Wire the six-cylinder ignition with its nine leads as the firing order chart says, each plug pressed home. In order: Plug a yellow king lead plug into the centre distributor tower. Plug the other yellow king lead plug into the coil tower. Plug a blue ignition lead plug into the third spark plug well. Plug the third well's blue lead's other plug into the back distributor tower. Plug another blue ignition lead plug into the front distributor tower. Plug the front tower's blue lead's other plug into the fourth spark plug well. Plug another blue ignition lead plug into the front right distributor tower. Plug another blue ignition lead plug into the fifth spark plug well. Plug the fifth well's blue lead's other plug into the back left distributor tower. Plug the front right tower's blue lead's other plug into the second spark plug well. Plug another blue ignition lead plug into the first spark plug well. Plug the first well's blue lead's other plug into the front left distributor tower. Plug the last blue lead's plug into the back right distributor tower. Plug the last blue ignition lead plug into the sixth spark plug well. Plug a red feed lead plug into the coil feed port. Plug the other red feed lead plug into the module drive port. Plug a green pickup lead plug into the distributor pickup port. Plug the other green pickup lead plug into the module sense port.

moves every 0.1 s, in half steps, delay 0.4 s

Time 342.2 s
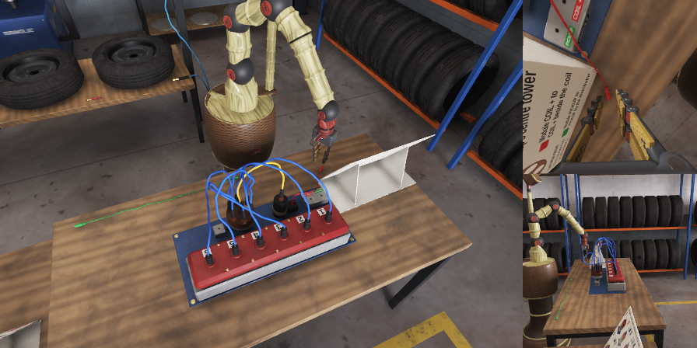C548 R576740493506599509418499557026e517594536

Re500520500
hold
hold
hold
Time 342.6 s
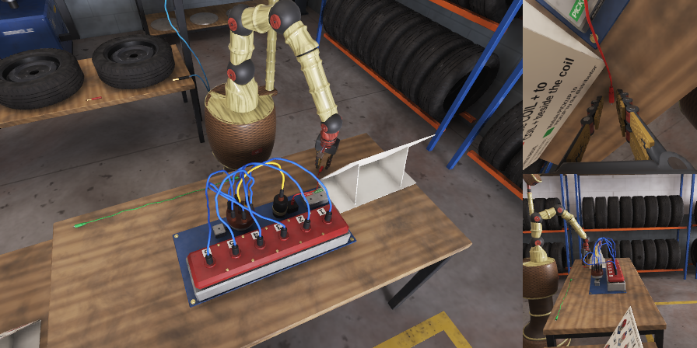C548 R579751494506599514410499543026e524602530

R497502498
R495506497497502501500
R494508498496502502500
R494506498493502503500
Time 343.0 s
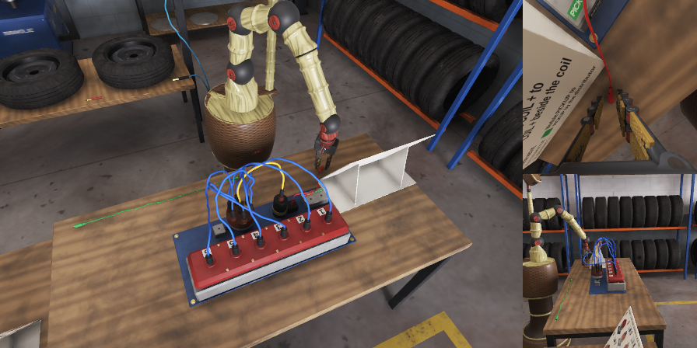C548 R579752494507599514409500542026e524603530

R494508498
R494508498496502502500
R494508498496502502500
R497506501
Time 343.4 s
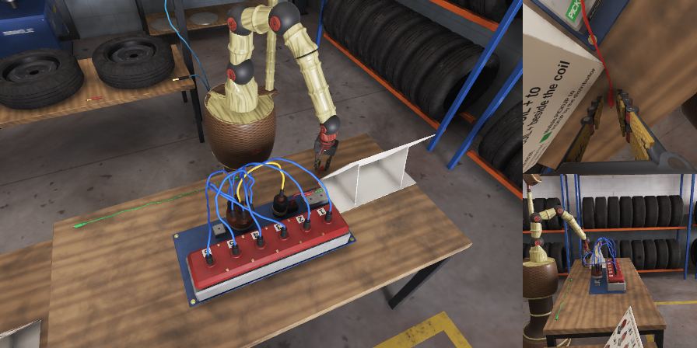C548 R579754493506599512410500543026e525603530

R498508503497500501500
R498508506
R500508507
R500506507
